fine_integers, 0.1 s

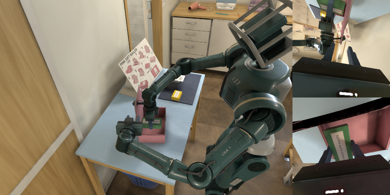R 509 35 109, 0 -1 -100, 11 -99 1, 56. L 565 169 276, 10 -94 -33, 99 10 0, 40. Base. Camera 317 850 1019, 19 -74 -65, -98 -20 -6
50895,3539,10948,31281,1681,-67,5555,56508,16871,27616,13661,15050,-9658,3985,0,0,0

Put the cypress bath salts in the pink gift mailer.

50895,3439,9248,31280,1693,-65,4398,56492,16860,27631,13662,15050,-9656,3985,8,2,1
